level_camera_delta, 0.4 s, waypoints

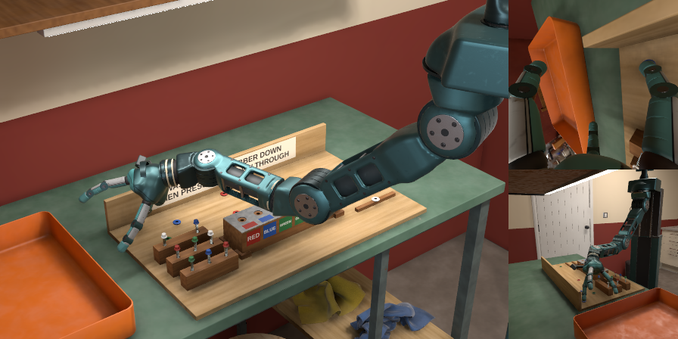R -313 911 1385, -68 71 -19, 73 65 -21, 148, tips 0 -84 153, 72 42 153, -73 42 153. Base. Camera 987, -1 49 87, 100 1 0

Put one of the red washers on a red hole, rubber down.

R549499477500500500500i500500500
